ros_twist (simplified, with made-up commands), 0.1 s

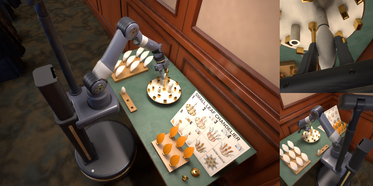R 571 -18 129, 12 -46 -88, 97 26 0, 34. Base. Camera -55 -752 1096, 31 55 -78, 88 -48 1

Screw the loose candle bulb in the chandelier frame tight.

twist: {linear: {x: 0.007, y: -0.001, z: -0.001}, angular: {x: 0.03, y: 0.02, z: -1.82}}
gripper: {position: 0.021}
cmd_vel: {linear: {x: 0.000, y: 0.000}, angular: {z: 0.00}}
